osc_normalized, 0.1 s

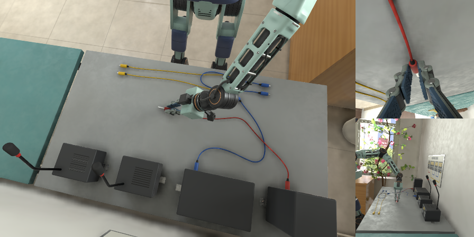R 519 -58 37, -3 -64 -77, 100 -4 0, 14. Base. Camera 750 66 761, -26 -11 -96, -21 98 -6

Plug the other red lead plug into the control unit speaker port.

[0.030, 0.075, 0.058, 0.002, 0.000, 0.110, 1.00, 0.000, 0.000, 0.000]
